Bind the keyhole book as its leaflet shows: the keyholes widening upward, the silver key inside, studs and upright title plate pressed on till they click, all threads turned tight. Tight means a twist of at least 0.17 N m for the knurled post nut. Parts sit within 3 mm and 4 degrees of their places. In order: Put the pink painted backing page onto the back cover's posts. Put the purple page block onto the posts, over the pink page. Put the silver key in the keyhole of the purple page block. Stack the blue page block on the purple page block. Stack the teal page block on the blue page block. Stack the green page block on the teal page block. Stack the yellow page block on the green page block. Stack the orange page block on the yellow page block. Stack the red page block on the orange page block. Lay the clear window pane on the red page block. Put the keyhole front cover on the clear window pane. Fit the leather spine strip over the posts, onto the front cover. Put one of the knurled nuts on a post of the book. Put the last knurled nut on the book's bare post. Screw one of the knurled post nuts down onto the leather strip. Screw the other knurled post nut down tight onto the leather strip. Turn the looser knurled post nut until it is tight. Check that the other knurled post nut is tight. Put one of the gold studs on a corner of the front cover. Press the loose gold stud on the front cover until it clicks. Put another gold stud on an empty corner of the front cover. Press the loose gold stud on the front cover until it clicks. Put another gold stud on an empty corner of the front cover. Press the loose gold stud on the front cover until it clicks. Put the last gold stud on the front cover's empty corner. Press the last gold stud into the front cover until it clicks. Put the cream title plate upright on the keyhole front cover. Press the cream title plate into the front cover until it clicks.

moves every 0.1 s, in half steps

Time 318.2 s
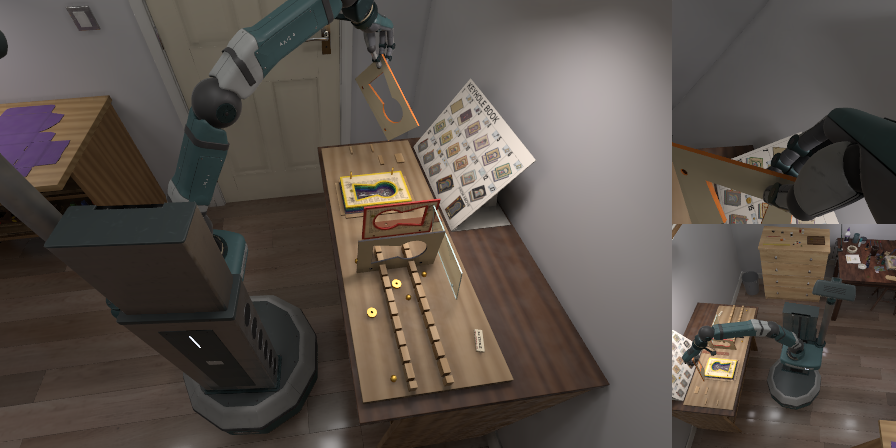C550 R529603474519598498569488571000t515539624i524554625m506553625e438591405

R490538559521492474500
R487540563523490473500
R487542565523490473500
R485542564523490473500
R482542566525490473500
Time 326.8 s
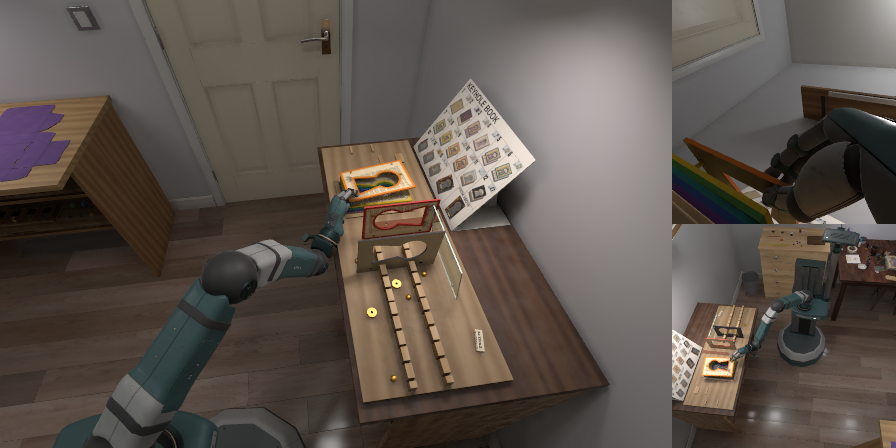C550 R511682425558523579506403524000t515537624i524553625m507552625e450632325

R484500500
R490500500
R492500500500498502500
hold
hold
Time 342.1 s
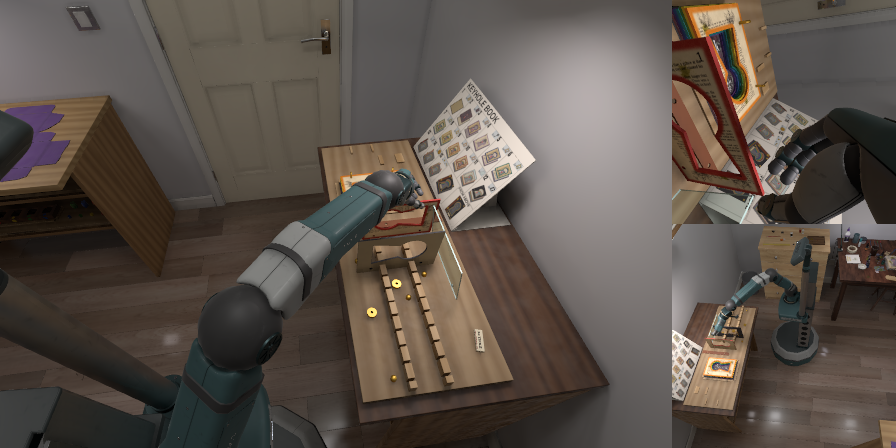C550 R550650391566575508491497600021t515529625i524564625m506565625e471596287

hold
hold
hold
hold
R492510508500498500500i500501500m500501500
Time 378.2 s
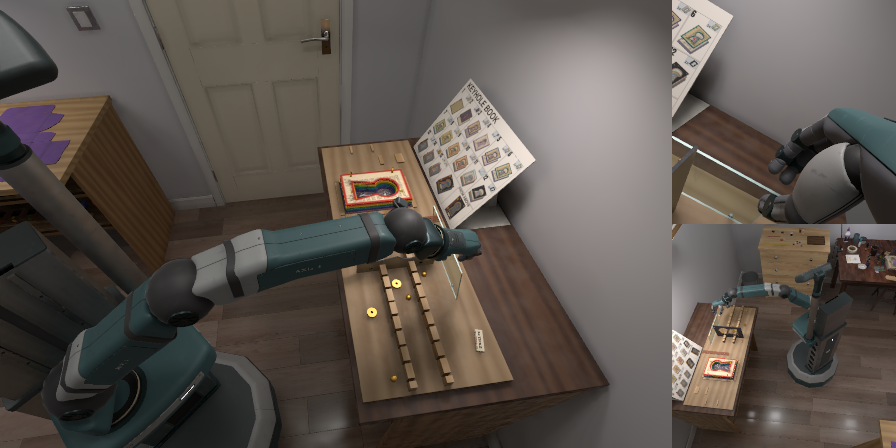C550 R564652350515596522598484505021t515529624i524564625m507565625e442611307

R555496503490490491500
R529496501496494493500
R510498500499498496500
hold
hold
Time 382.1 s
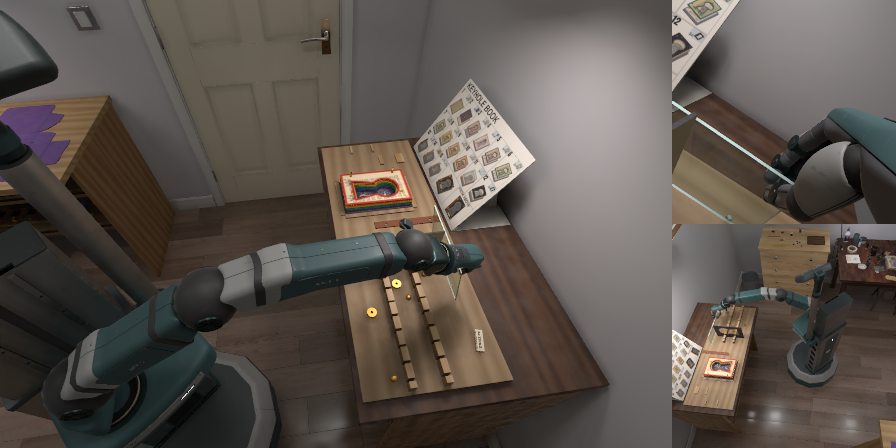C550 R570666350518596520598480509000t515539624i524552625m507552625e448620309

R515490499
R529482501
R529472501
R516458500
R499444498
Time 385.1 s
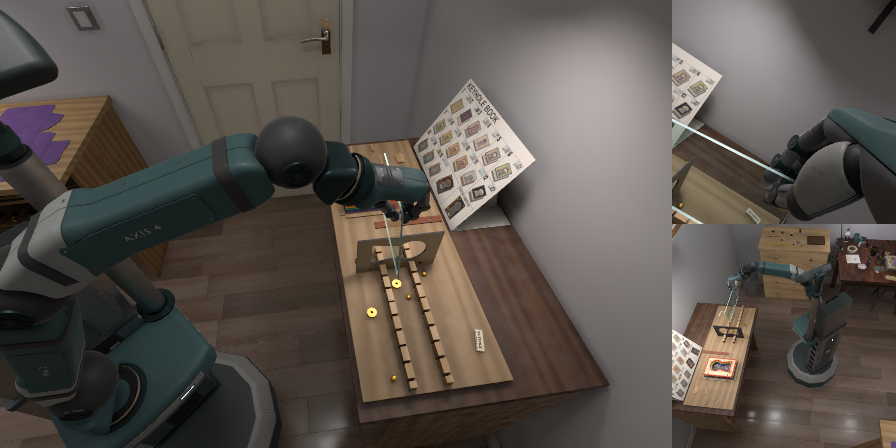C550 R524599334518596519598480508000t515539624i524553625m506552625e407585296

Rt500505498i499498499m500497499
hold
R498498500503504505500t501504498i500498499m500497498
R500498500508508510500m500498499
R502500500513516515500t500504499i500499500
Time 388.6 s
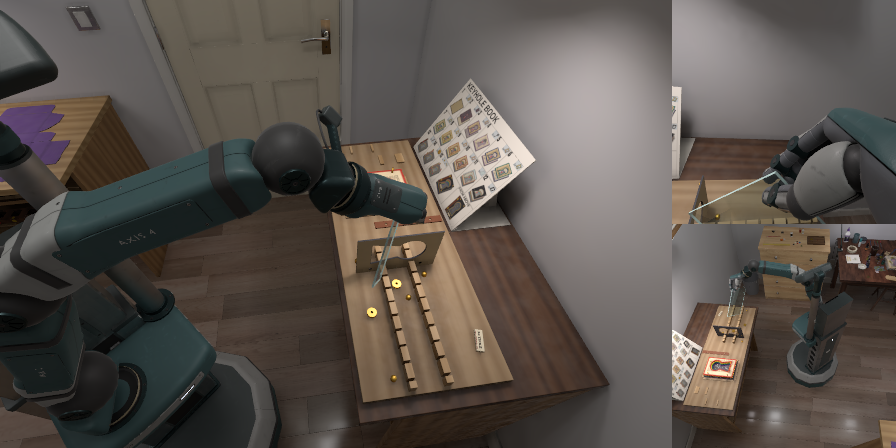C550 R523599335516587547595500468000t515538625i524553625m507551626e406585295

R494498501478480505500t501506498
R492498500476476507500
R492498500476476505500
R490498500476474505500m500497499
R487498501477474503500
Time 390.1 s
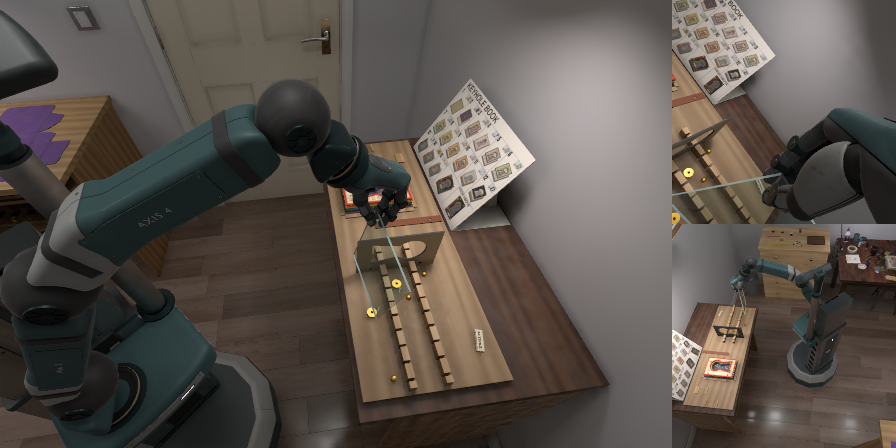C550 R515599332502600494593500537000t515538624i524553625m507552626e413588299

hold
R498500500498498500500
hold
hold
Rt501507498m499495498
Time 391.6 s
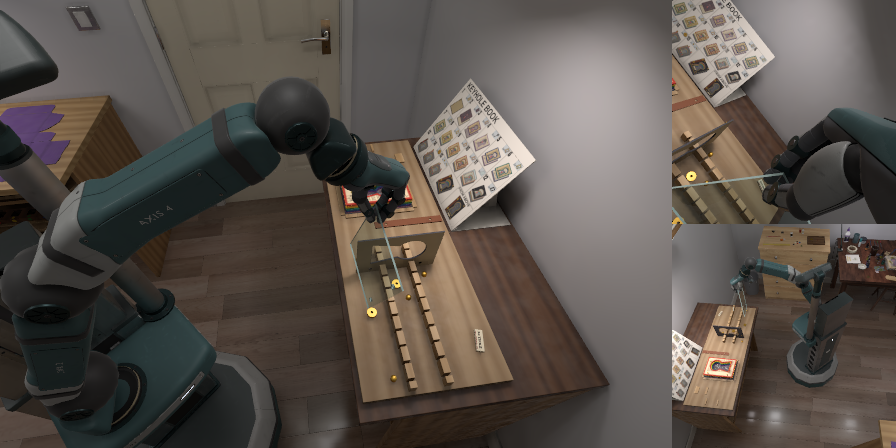C550 R515599335501600499595500532000t516539624i524552625m508551626e413588299

R505502522521528507500
R505502524523528507500
R504502526523528507500
R502500525523528507500
R502500525523528507500
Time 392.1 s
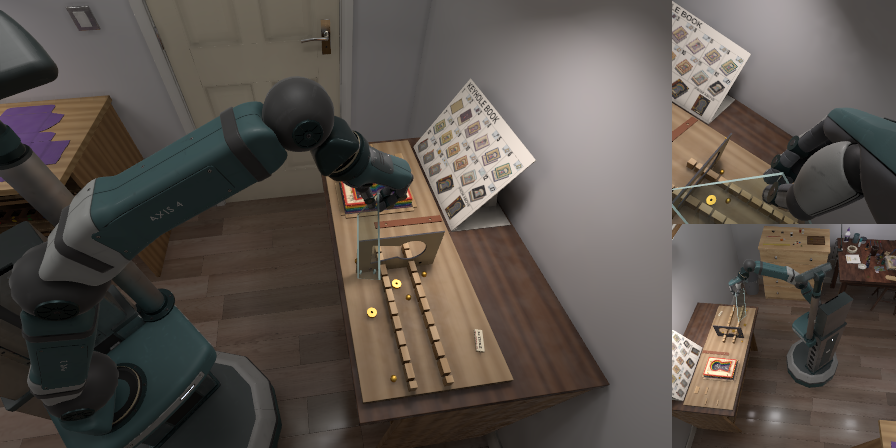C550 R516599342496598520600503506000t516539624i524552625m508551626e415589301

R502502525523530507500
R502504525523528507500
R500502525523528507500
R500502525523528507500
R500504527525528508500i498493497m497489494
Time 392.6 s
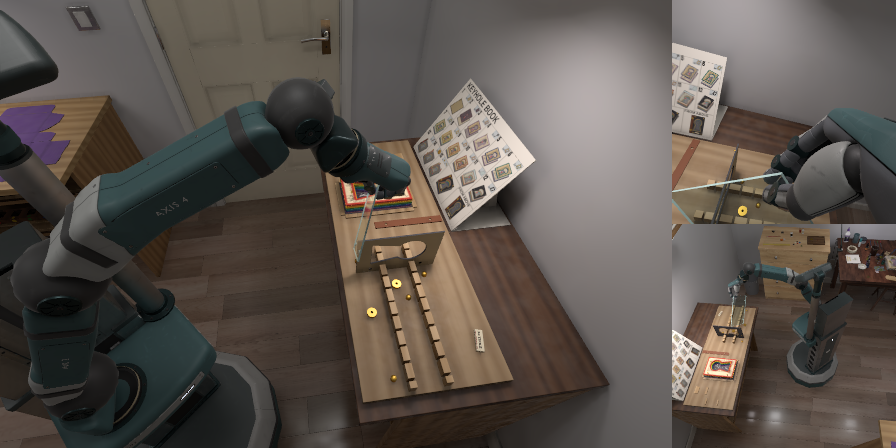C550 R517600350497591541598511481000t516539624i524552625m508551626e414589302

R500504527525528508500
R500504527524528510500
R503508530524528510500
R507512530522528509500
R511518531522528509500
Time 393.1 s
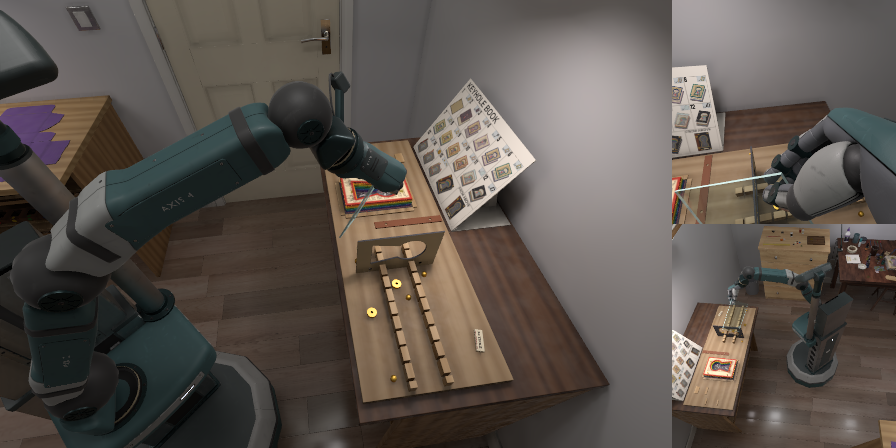C550 R518602358503580560588526460000t515539624i523553625m506551626e414589303

R514524534524528510500
R518526537524528510500
R518526537522526509500
R518526535522526509500
R518528537524528510500
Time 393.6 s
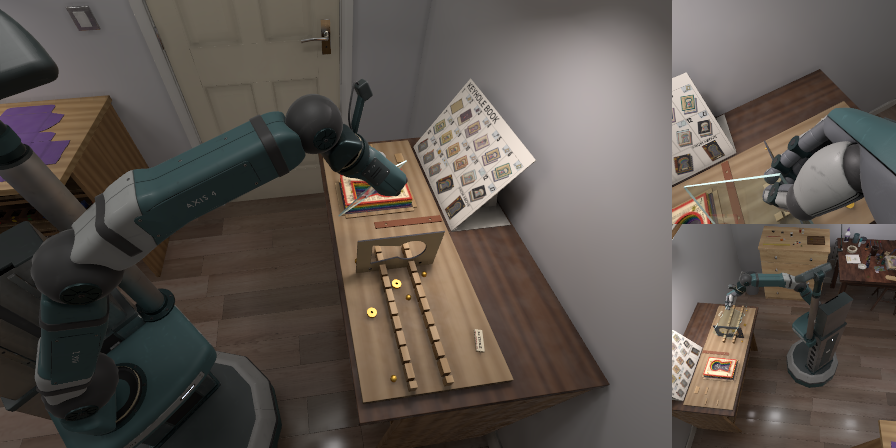C550 R523608368514567573573543447000t515539624i523553625m506551625e416591306

R517528539524528510500
R515526539524528510500
R515526539524528512500
R515528541524526512500
R515528543524526512500
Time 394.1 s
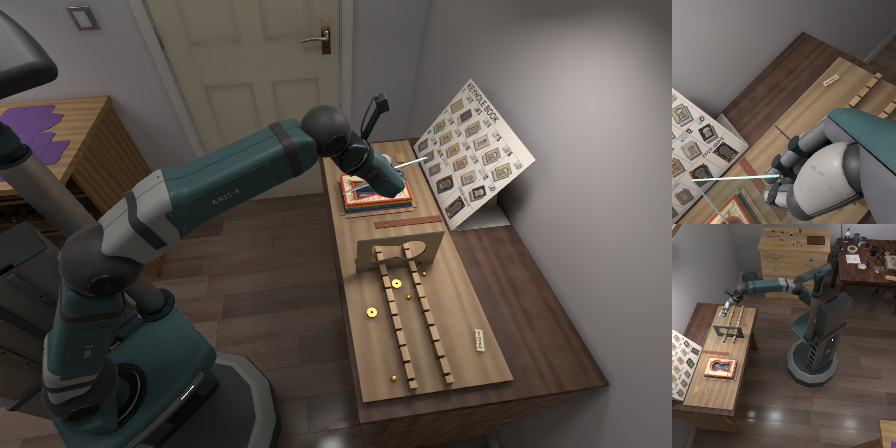C550 R528615378528552581553562442000t515539624i523553625m506551625e420595311

R515526543524526512500
R512526544524526512500
R514528544524526512500
R512526544523526514500
R512528546523526514500
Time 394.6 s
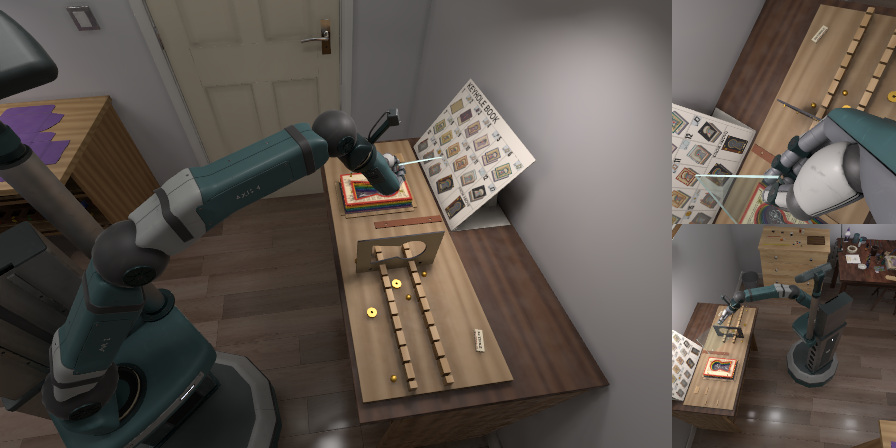C550 R533622390543539582530579447000t515539624i523553625m506551625e425600317

R512528546523526514500
R510526545523526514500
R510524545523526514500
R508522543522524513500
R506518534516518510500
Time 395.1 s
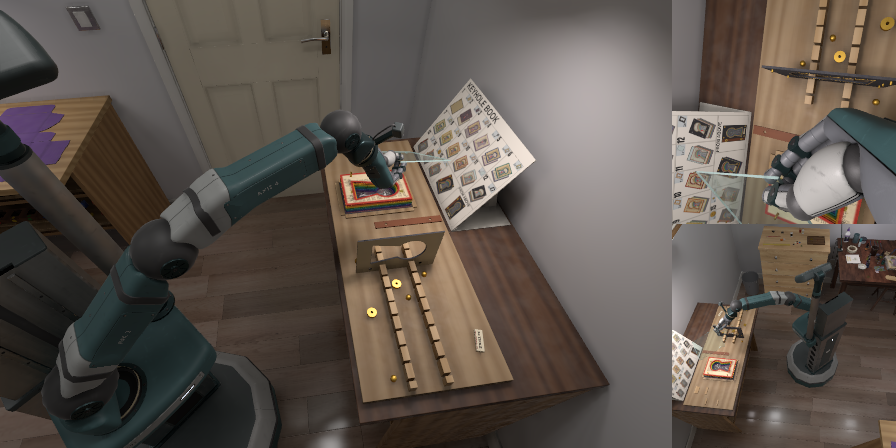C550 R537629402558530576507591459000t515539624i523553625m506551625e431609325

R505512524511512507500
R501504513508506502500t501520492
R499502506
hold
hold
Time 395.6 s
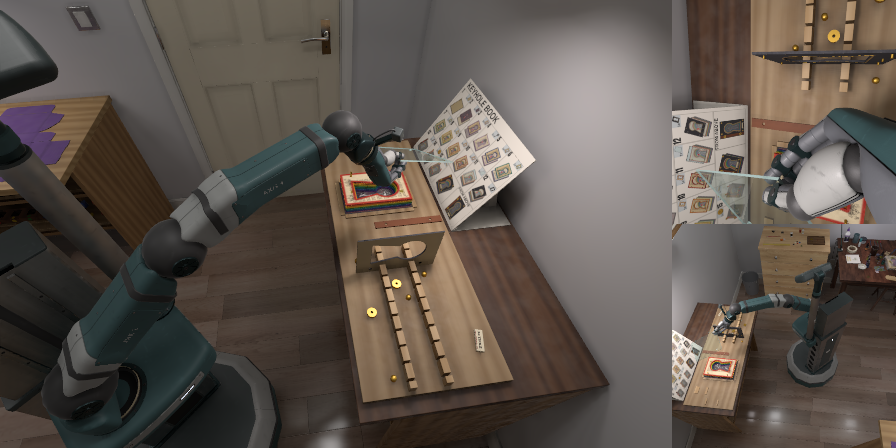C550 R537631405562527574502593464000t515538624i523552625m506551625e432612328

B500500499
B500500490
B500500473
R501498496 B500500454
B500500442
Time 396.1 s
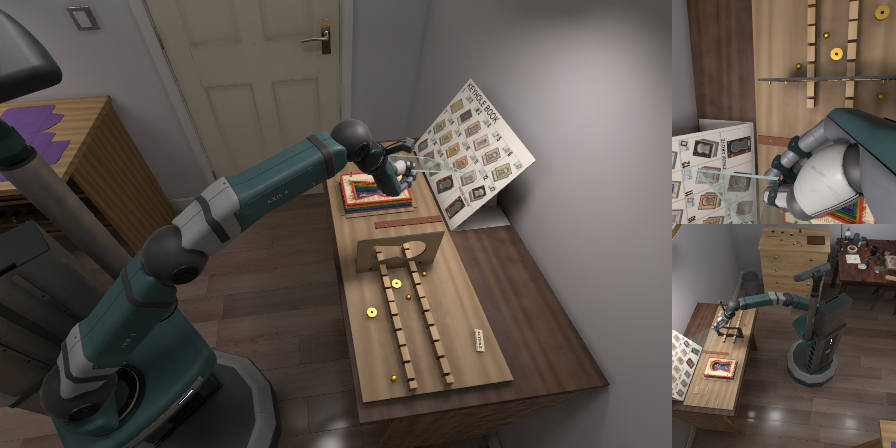C550 R545631392567527569500593464000t515538624i523552625m506551625e434612323

B500500439
B500500443
B500500454
Rt501521492i499494498m499490495 B500500470
B499500488
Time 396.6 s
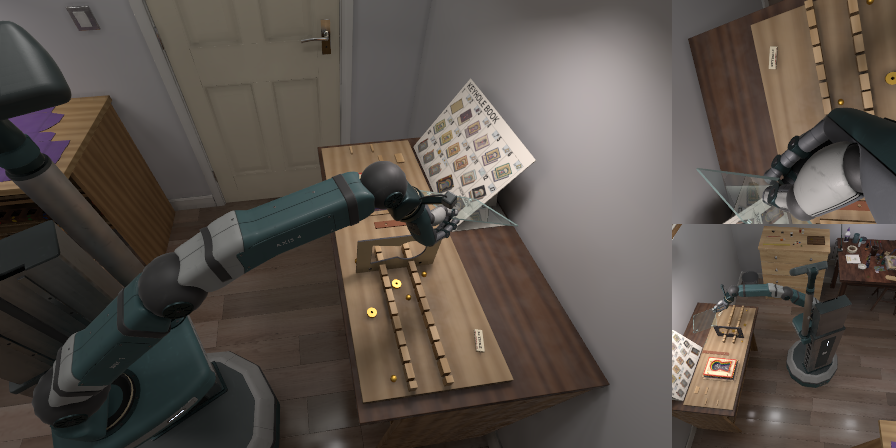C550 R559631358578527556493593464000t515538624i523552625m506551625e438611310

R499500504 B493500499
B482500502
B470500501
R497496503500500500500 B460500500
B451500500
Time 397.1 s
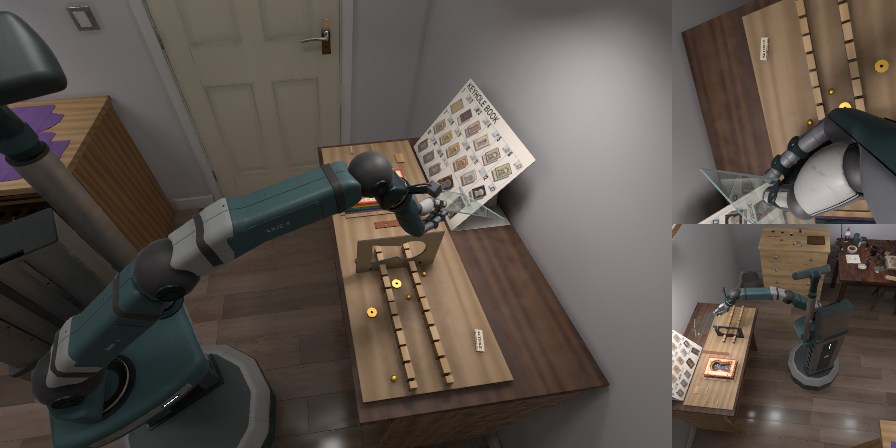C550 R553631367578527556493593464000t515538624i523552625m505551626e431612320

B444500500
B438500501
B434500501
B432500500
B433500500
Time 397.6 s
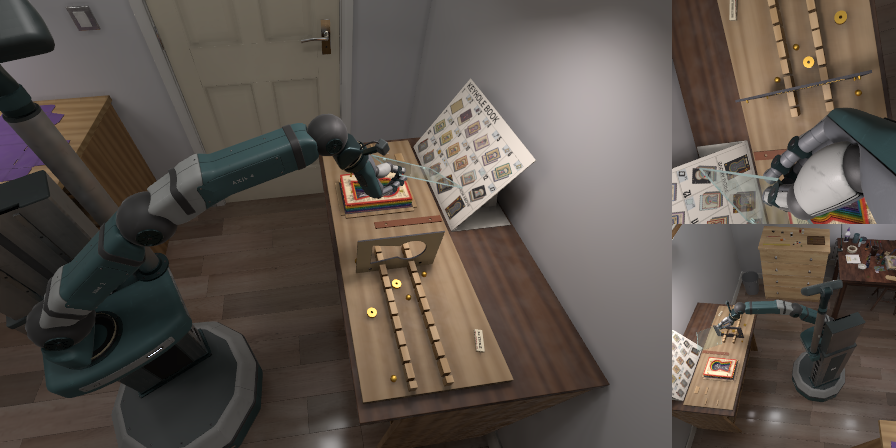C550 R534631395578528556493593464000t515538624i523552625m505551626e413612347

B436500500
B441500500
Rt500521491 B447500500
B455500500
B464500500
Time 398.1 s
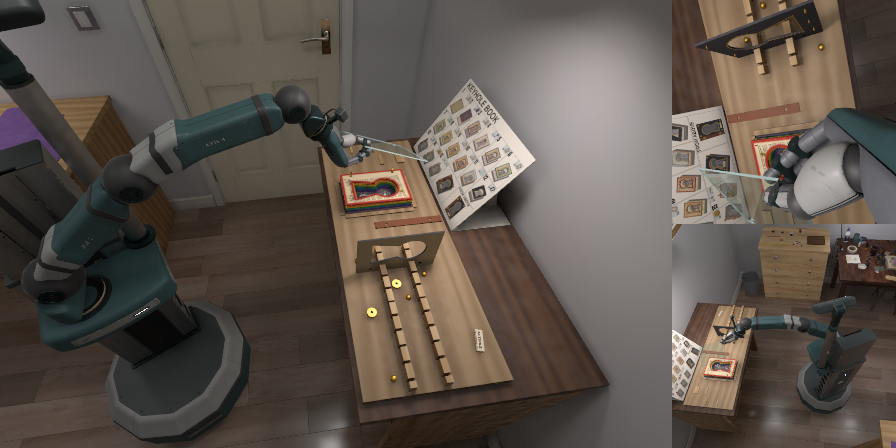C550 R516631420578528556493593464000t514538624i523552625m505551626e395612372

B475500500
B487500500
hold
R500500498
hold
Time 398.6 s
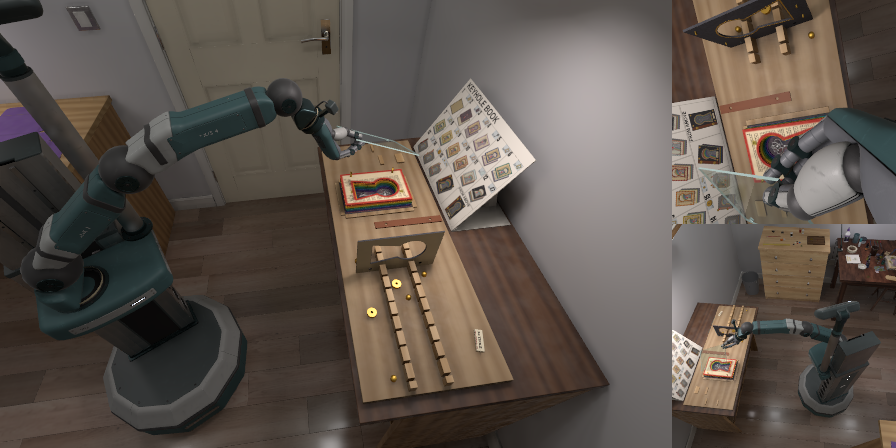C550 R513631425578528556493593464000t514538624i523552625m505551626e392612378

hold
hold
hold
B500500495
B500500481
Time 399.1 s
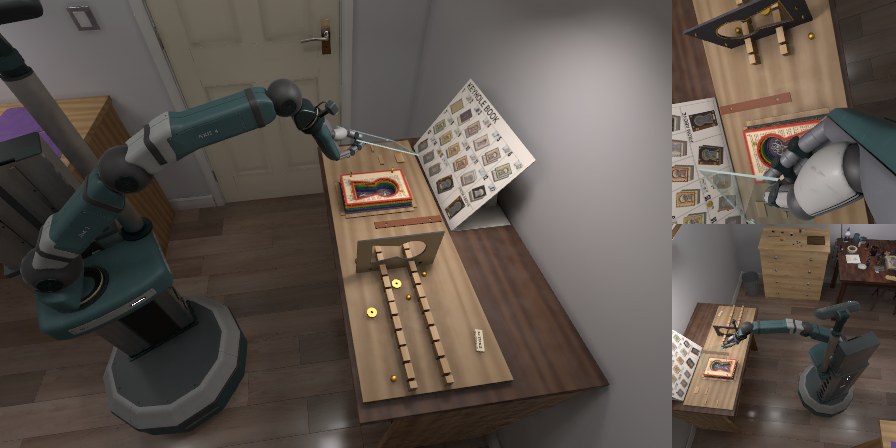C550 R513631424579528555492593464000t514538624i523552625m505551626e392612377

R500498498 B500500463
R501498494 B500500450
B500500447
B500500456
B500500472
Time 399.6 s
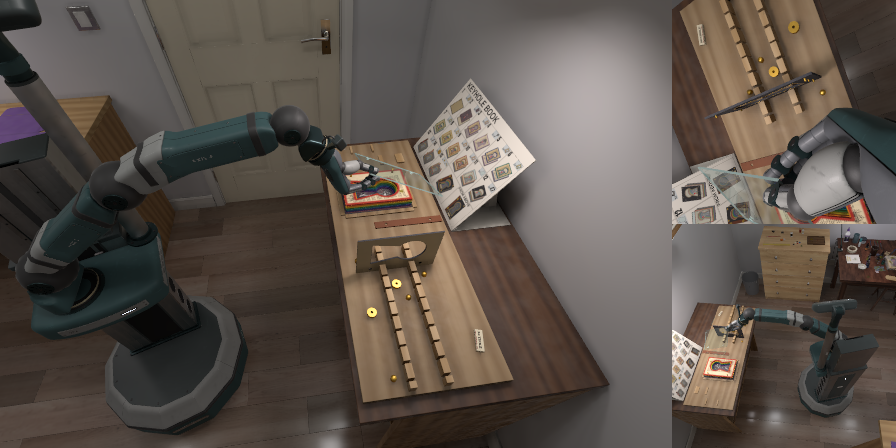C550 R520631391587528541487593466000t514538624i523552625m505551626e393612366

R499500504 B497500490
R499500506 B486500500
B470500502
B456500501
B448500501
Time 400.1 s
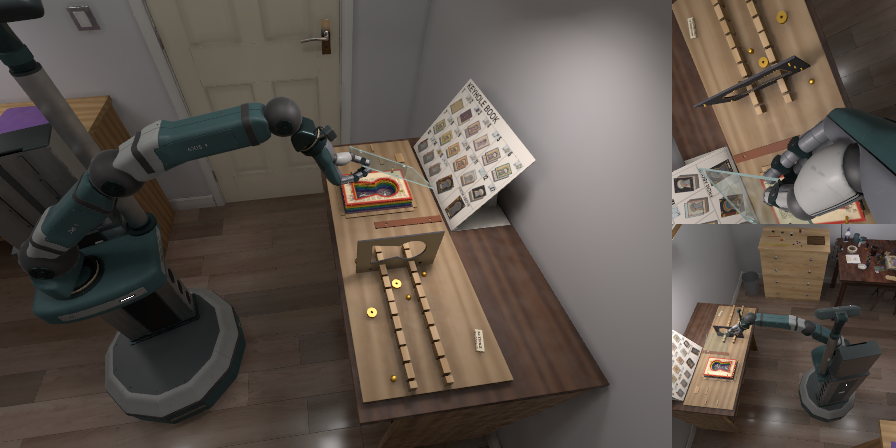C550 R515631403587528541486593466000t514538624i523552625m505551626e388612375

B446500501
B451500500
B461500500
B476500500
hold
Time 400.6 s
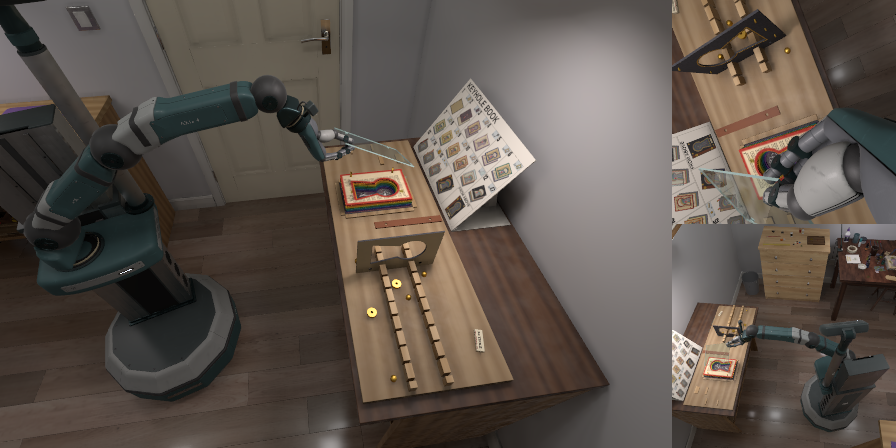C550 R506631422587528541487593466000t514538624i523552625m505551626e379612396

hold
hold
hold
R505514503498498500500
R514532503496496499500
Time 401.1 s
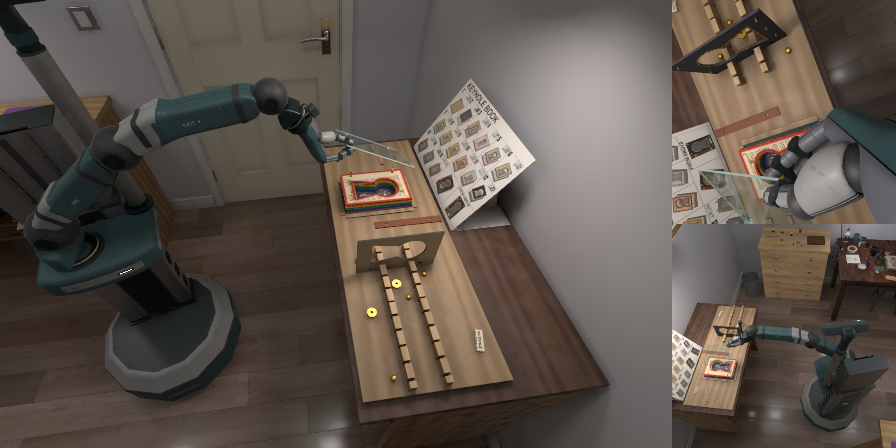C550 R507633421587528542487593465000t514538624i523552625m505551626e379613396

R520546509496494501500
R520550511494492501500
R522552511494492501500
R520550511494492501500
R518544510496492501500
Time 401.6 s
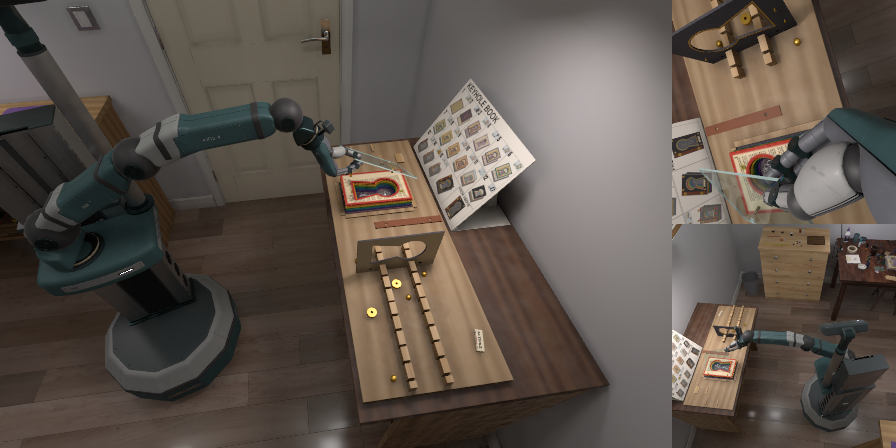C550 R513647424583532546488590459000t514538624i523552625m505551626e385621397

R515534508496494499500
R507520504
hold
hold
R500498500
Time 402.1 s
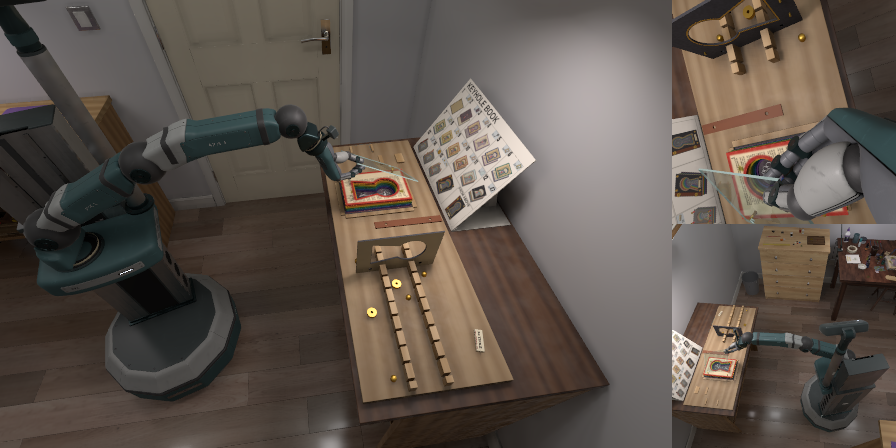C550 R514650425582532547489590457000t514538624i523552625m505551626e387624398

hold
hold
R500514500
R500532500
R500542500500500498500
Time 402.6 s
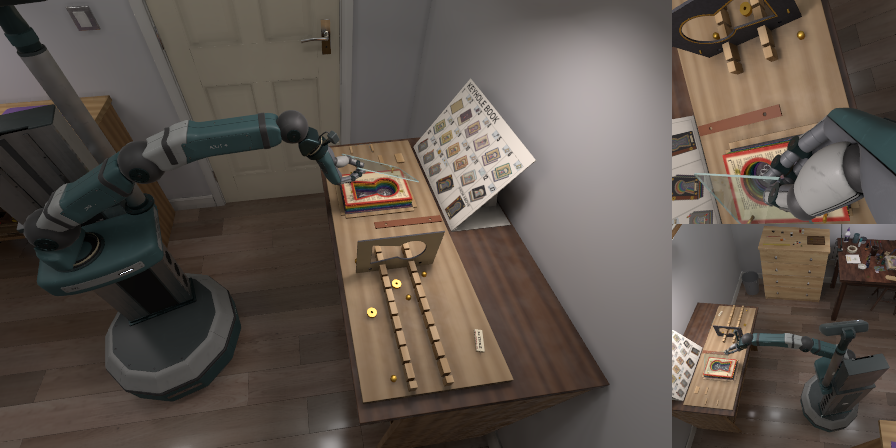C550 R515655425582532547489590457000t514539624i523552625m505551626e387624398

R498544501
R498544500
R498544500500500498500
R500546500
R498546500
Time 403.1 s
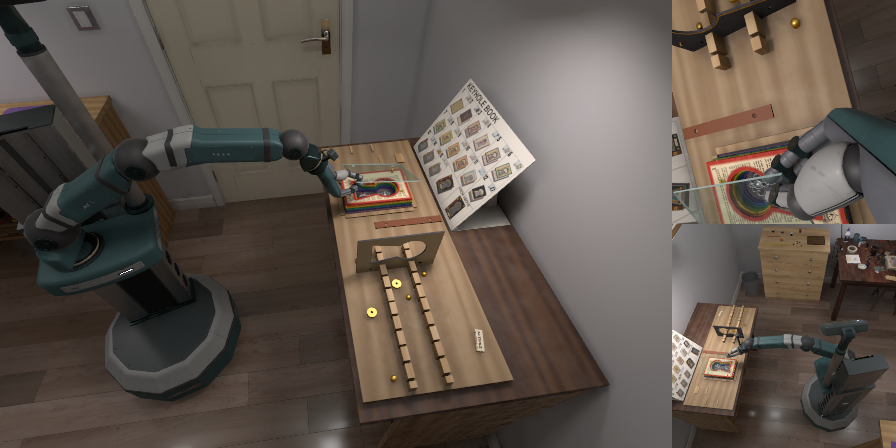C550 R515667425583531547491590458000t514539624i524553625m505551626e385622397

R499548498500500498500
R499546498
R500540500i498492497m500489494
R500536500
R500522498
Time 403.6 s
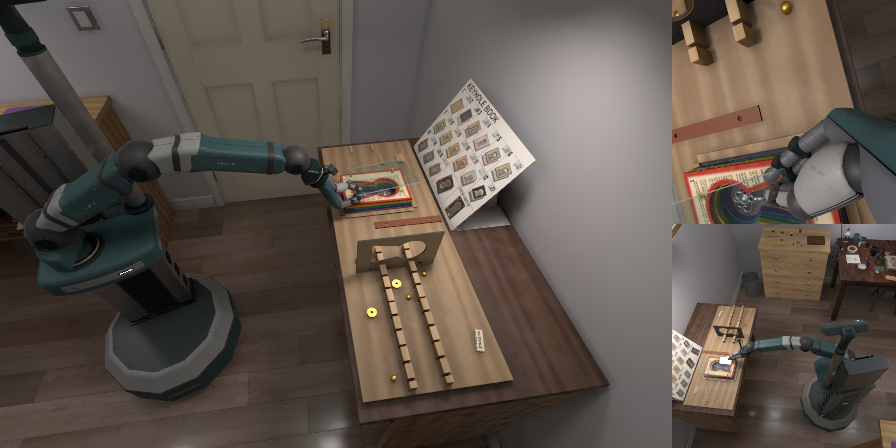C550 R515678425583530547492590458000t515540624i524555626m507551626e386623398

R499506498
Ri498489496m498491495
hold
R500498498500500498500
R496494499501500496500m500490494
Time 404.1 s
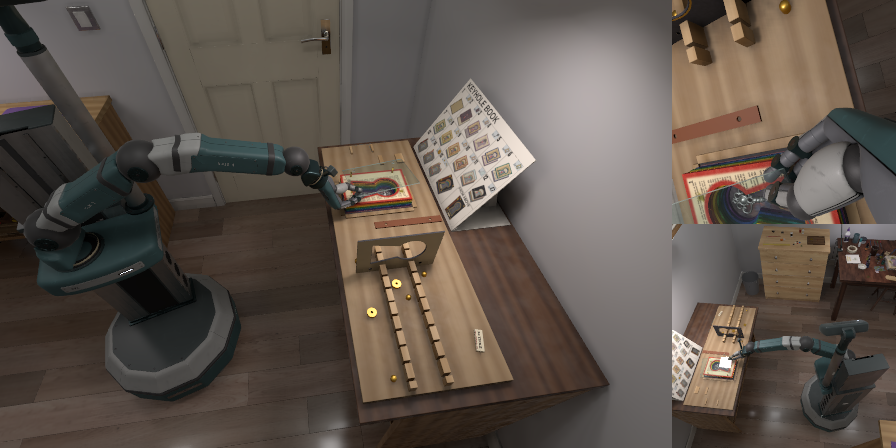C550 R515678425583529547493591458000t515540624i524555626m505551626e386623397

R492490498501500494500
R492486498500500492500
R492486498500498490500
R492488500500498490500
R492488500502500492500
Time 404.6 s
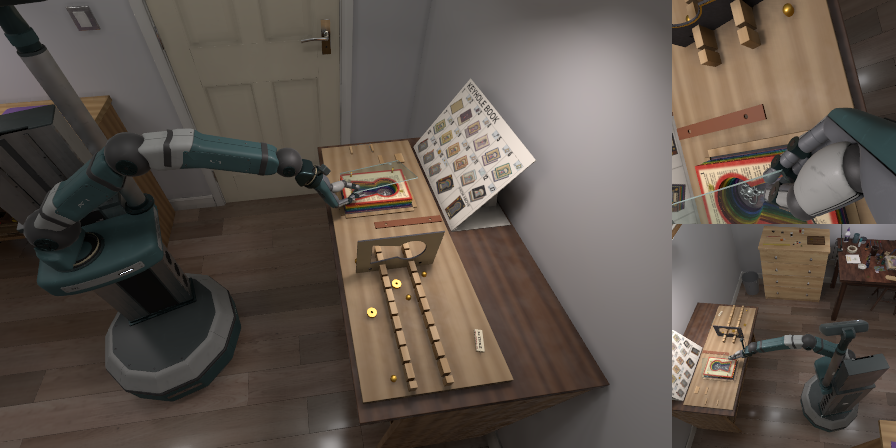C550 R513675425585522548500591459000t515540624i524553626m507552626e383618397

R494488501502500492500
R494490499500498492500
R494492499
R497496497500500498500
hold
hold
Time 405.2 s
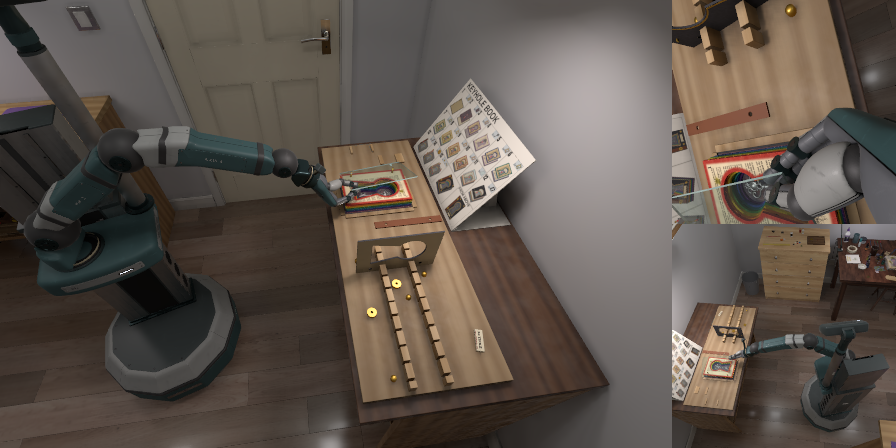C550 R512673425585518549504591459000t514540624i524553626m507552626e381615397

R499504498500500498500
R501510496501500496500
R501514494501500494500
R499514496
R493510496500500498500
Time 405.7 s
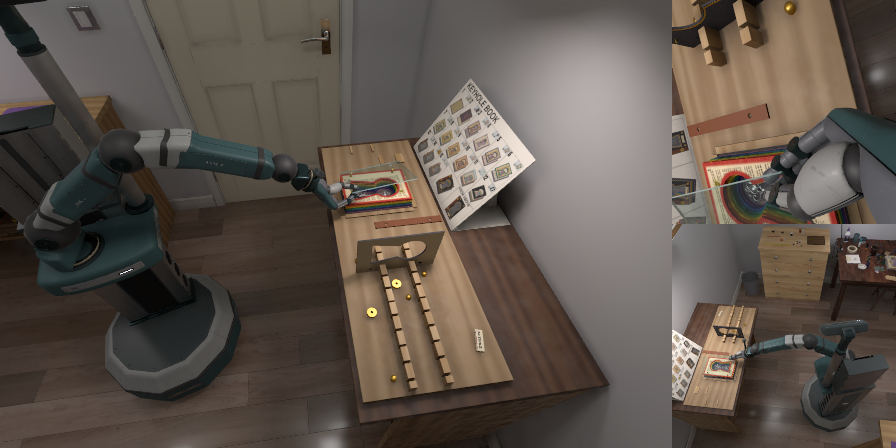C550 R512675424586515549507591460000t514540624i524553626m507551626e381615396

R486504497500500498500
R484500498
R484500498
R486500497
R490500498
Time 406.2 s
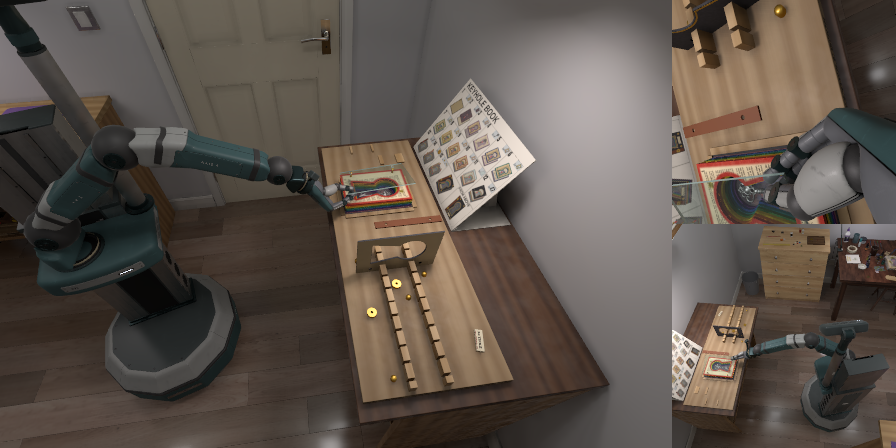C550 R509676424586514549508592460000t515539624i524553626m507551626e379612396

R492498498
R494498499
R498498500
R502498499
hold
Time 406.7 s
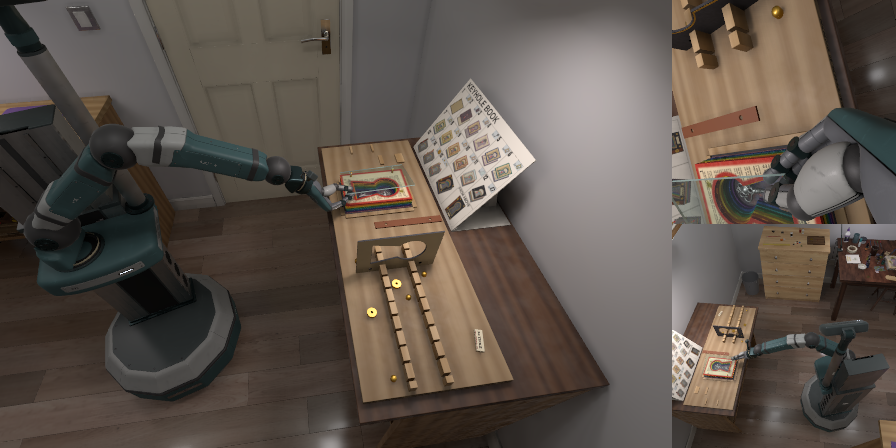C550 R508676424586514549507592460000t514539624i524553626m507551626e379612396

Rt501520492
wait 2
R500498500500500502500
R500498502499500504500
R498498501499500504500
R496500501499500504500
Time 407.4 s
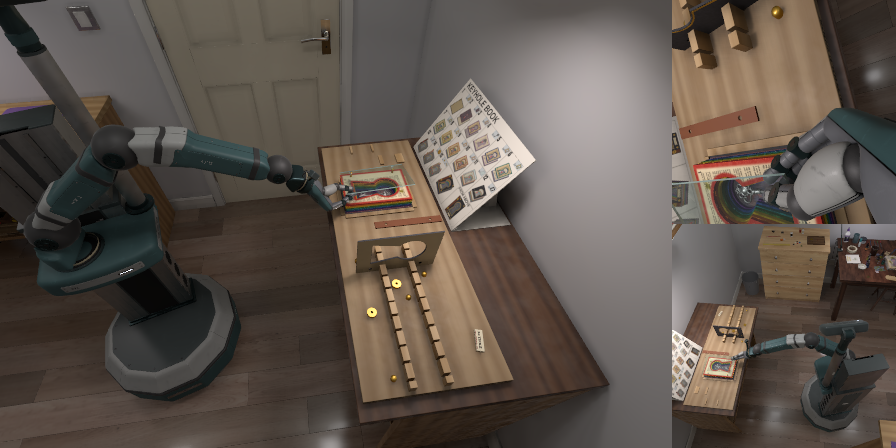C550 R508676424586516549505592460000t515539624i524553626m507551626e379612396

R498500500499500504500
R500500500499500504500
hold
R500500500498498501500
hold
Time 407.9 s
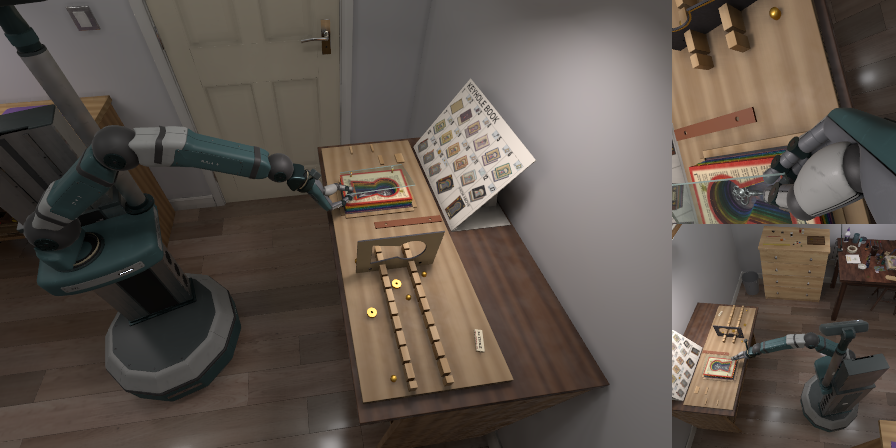C550 R508676424585519549503591459000t515539624i524553626m507551626e379613396

hold
R498500500500500500500
hold
Rt502517493i498493497m499492496
Rt501515495i498494498m499493497
R498498501t501513495i499495498m499494497
R496500501t501512496
Rt500511496m499494497
R498502501500500502500m499495497
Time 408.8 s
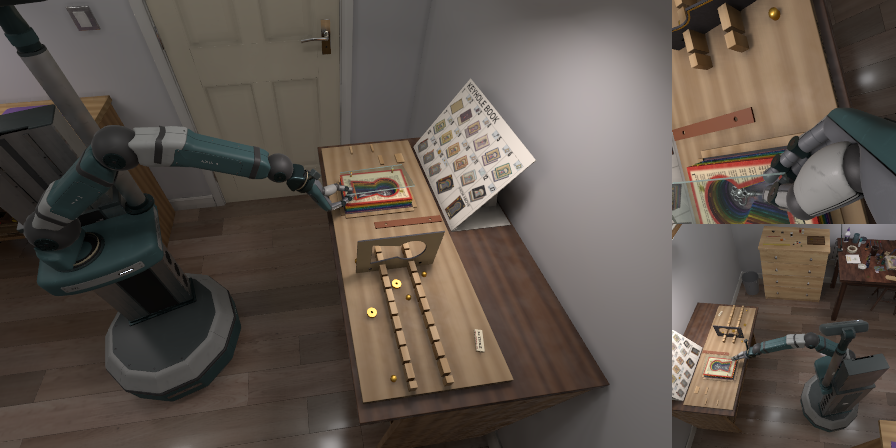C550 R508677424585519549503591459000t515539624i524554626m507551626e379613396

R501500502t500510496i499495498
R504502501500500502500
Rt500510497
Rt500510497
R496500499
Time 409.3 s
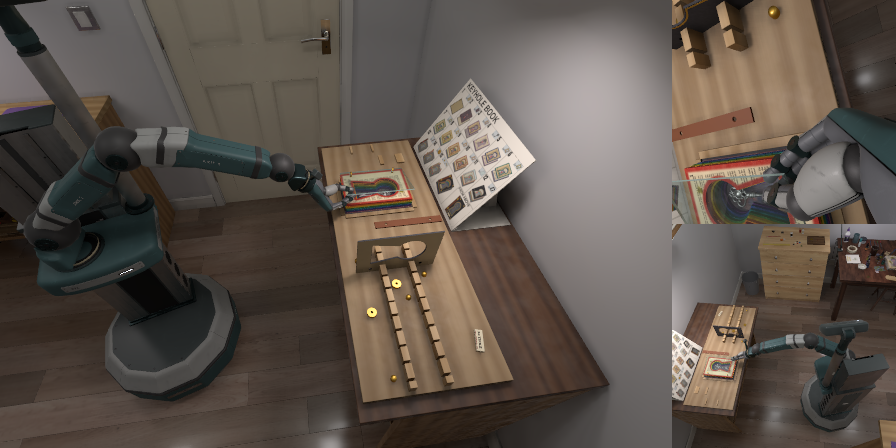C550 R508677424585520549501591459000t515538624i524553625m507551626e380613396

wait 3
Rt500505498i499498499m499498499
Rt501500500i500499500m500499500
Rt500498500i500502500m500502500
Rt500496500i500504500m500504500
Rt500491500i501512501m501515500
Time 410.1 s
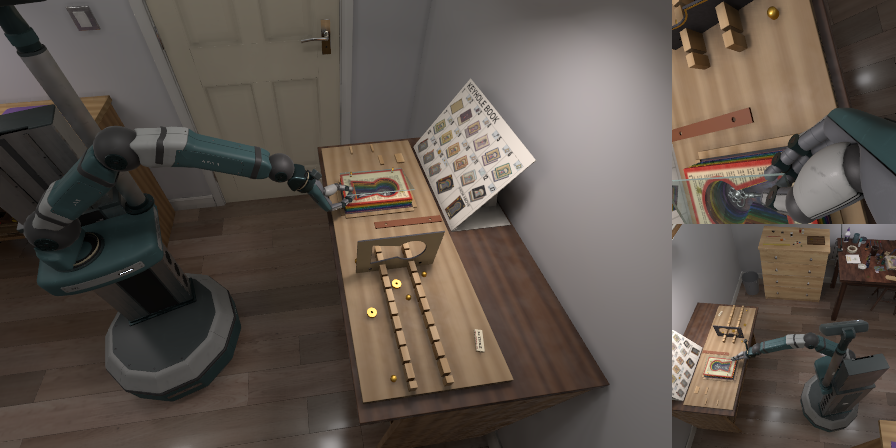C550 R508677424585520549501591459006t515535624i524557626m507555626e380613396

Rt500493500i500510499m500511499
Rt500497500i499508499m499506499
hold
R502502500499500504500i499500500m499502501
R501502502497500512500i500497500m499503501
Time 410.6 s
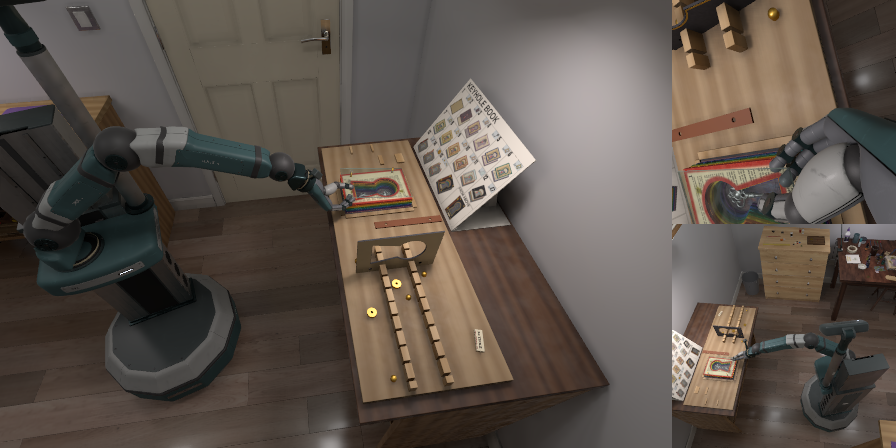C550 R508677424585522548499591459019t515530624i523567625m506562625e380613396

R503502505496500518500i500496500
R503500507494500525500i501496500
R504500507493500529500i500498500m500504501
R506500510493500529500i500499500
R503500507494500525500
